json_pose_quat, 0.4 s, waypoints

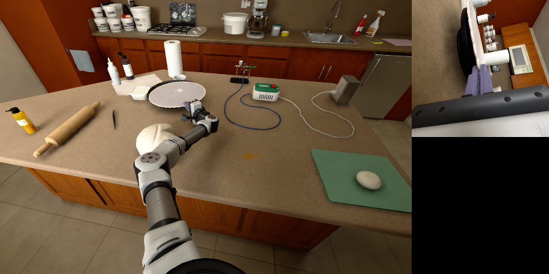R 1055 102 985, 83 56 -7, 5 5 100, 3. Base. Head 0 42. Camera 254 0 1480, 74 0 -67, 0 -100 0
{"arm": {"position": [1.055, 0.102, 0.985], "rotation": [0.327, 0.338, 0.648, 0.599], "gripper": 0.003}, "base": [0.000, 0.000, 0.000], "head": [0.000, 0.732]}

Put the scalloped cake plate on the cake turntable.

{"arm": {"position": [1.064, 0.106, 0.985], "rotation": [0.322, 0.338, 0.652, 0.598], "gripper": 0.000}}
